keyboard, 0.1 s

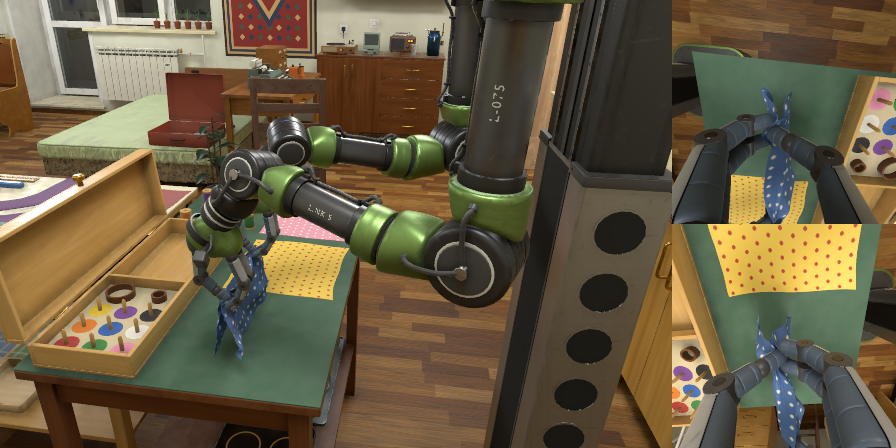R -152 471 895, 0 100 0, 99 0 -14, 0, tips 0 -7 141, 12 2 144, -12 2 144. L -188 472 722, 0 100 0, -99 0 14, 0, tips 0 -9 139, 12 -19 145, -12 -19 145. Base. Camera 1371, 1 42 91, 100 -1 0

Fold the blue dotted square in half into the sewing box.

R> a12 r7 w1 L> a12 r6 w2
